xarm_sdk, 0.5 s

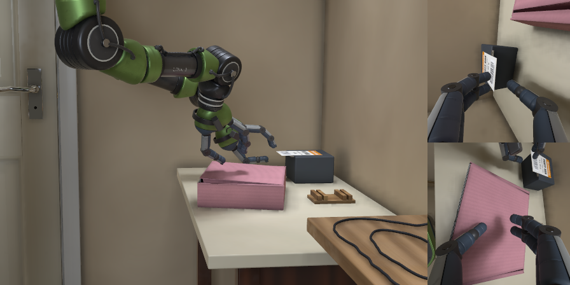R 514 8 113, 54 29 -79, 84 -19 51, 40, tips 0 -30 146, 12 27 147, -12 27 146. L 689 175 83, 88 -22 -42, -41 10 -91, 27, tips 0 23 145, 12 -22 147, -12 -22 146. Base. Camera -86 -1463 366, 35 93 -14, 94 -35 1
right.set_servo_cartesian([514.4, 7.9, 112.9, 147.4, -20.3, 89.6])
right.set_gripper_position(269)
right.move_thumb(0.0, -29.6, 145.9)
right.move_index(11.5, 27.4, 146.7)
right.move_middle(-11.5, 27.4, 146.4)
left.set_servo_cartesian([688.6, 174.5, 82.5, -114.8, 0.0, -104.1])
left.set_gripper_position(184)
left.move_thumb(0.0, 22.7, 145.3)
left.move_index(11.5, -21.8, 146.7)
left.move_middle(-11.5, -21.7, 146.3)
base.move(0.0, 0.0, 0.0)

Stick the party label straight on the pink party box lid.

right.set_servo_cartesian([502.6, 29.5, 90.7, 147.4, -20.6, 88.9])
right.move_thumb(0.0, -29.7, 145.8)
right.move_index(11.5, 27.1, 146.3)
right.move_middle(-11.5, 26.7, 146.4)
left.set_servo_cartesian([688.3, 174.7, 82.5, -114.9, 0.0, -104.1])
left.set_gripper_position(186)
left.move_thumb(0.0, 22.3, 145.3)
left.move_index(11.5, -21.6, 146.5)
base.move(-0.1, 0.0, 0.0)
